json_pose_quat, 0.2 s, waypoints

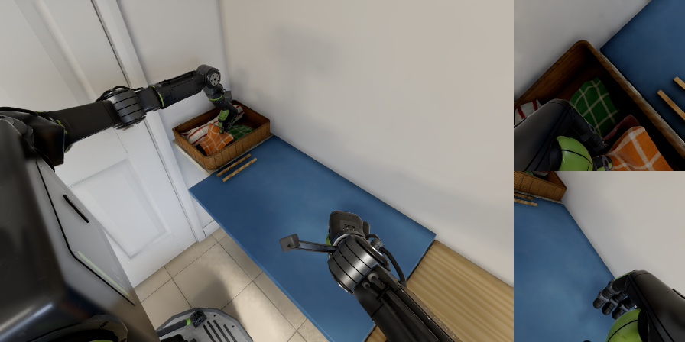R 460 -153 137, 12 7 -99, 84 53 14, 42, tips 15 19 125, 21 76 126, 4 76 125, -12 76 121, -28 77 109. L 579 436 74, -39 2 -92, -92 5 40, 0, tips 14 -36 125, 18 -50 125, 3 -51 125, -13 -48 121, -27 -49 109. Base. Camera 162 -265 669, 44 54 -72, 75 -66 -4
{"right": {"position": [0.460, -0.153, 0.137], "rotation": [0.037, 0.481, 0.874, 0.060], "gripper": 0.042, "thumb": [0.015, 0.019, 0.125], "index": [0.021, 0.076, 0.126], "middle": [0.004, 0.076, 0.125], "ring": [-0.012, 0.076, 0.121], "little": [-0.028, 0.077, 0.109]}, "left": {"position": [0.579, 0.436, 0.074], "rotation": [0.138, 0.674, -0.711, -0.147], "gripper": 0.000, "thumb": [0.014, -0.036, 0.125], "index": [0.018, -0.050, 0.125], "middle": [0.003, -0.051, 0.125], "ring": [-0.013, -0.048, 0.121], "little": [-0.027, -0.049, 0.109]}, "base": [0.000, 0.000, 0.000]}

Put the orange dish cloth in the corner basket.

{"right": {"rotation": [0.036, 0.481, 0.874, 0.061], "ring": [-0.012, 0.075, 0.121], "little": [-0.028, 0.078, 0.109]}, "left": {"position": [0.586, 0.435, 0.064], "rotation": [0.132, 0.675, -0.712, -0.142], "thumb": [0.017, -0.061, 0.115], "index": [0.019, -0.036, 0.120], "middle": [0.005, -0.045, 0.122]}}
